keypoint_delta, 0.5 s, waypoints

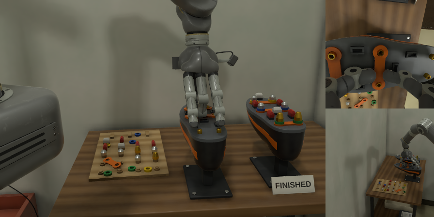R 86 270 791, 1 99 -17, 4 -17 -98, 11, tips 0 -19 158, 30 111 167, 0 15 161, -30 111 168. Base. Camera 427, -1 30 95, 100 3 0

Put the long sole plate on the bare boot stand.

R500500500500501505500499495t500497499i500500500m500503500r500500500 B500500500
